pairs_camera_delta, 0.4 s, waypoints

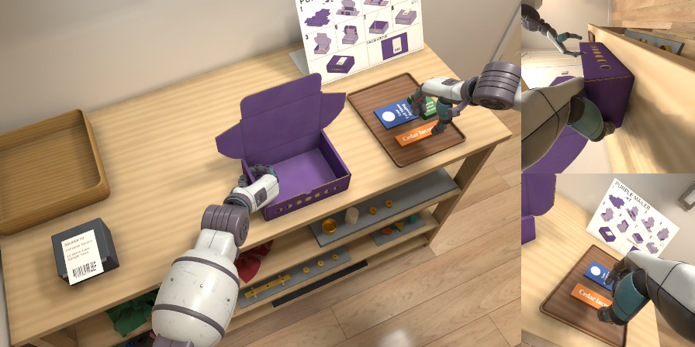R 445 -146 1174, 3 54 84, -40 -76 51, 55, tips 21 20 153, 30 95 155, 6 95 154. L -29 12 1146, -31 -34 89, -92 35 -18, 4, tips 22 -45 153, 29 -70 154, 6 -70 154. Base. Camera 1808, -5 -54 -84

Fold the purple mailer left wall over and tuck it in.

R: position x=-1 y=+1 z=-3 rotation rx=+0.2 ry=+0.1 rz=-0.1 grip=+1 thumb thumb_x=+0 thumb_y=+0 thumb_z=+0 index index_x=+0 index_y=+0 index_z=+0 middle middle_x=+0 middle_y=+1 middle_z=+0 | L: position x=-1 y=+1 z=-2 rotation rx=+0.2 ry=+0.0 rz=-0.1 grip=-4 thumb thumb_x=+2 thumb_y=-17 thumb_z=-6 index index_x=+0 index_y=+10 index_z=-4 middle middle_x=+0 middle_y=+6 middle_z=-3 | base forward=+0 left=+1 turn_left=+0.0
